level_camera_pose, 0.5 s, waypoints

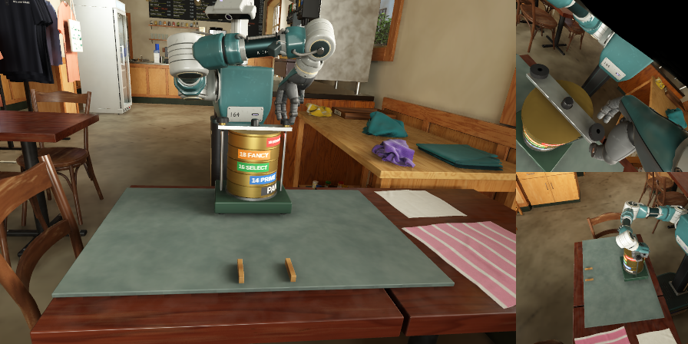R 87 146 896, 0 100 0, -34 0 94, 46, tips 15 16 124, 24 77 125, 6 77 125, -10 40 66, -21 39 59. Base. Camera 412, 2 33 95, 100 -6 0
R522537474500600500466500594046t500500500i500500500m500500500r500500500l500500500 B500500500

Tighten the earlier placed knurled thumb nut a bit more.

R522537474500600500467500594038t500505500i500495500m500495500 B500500501
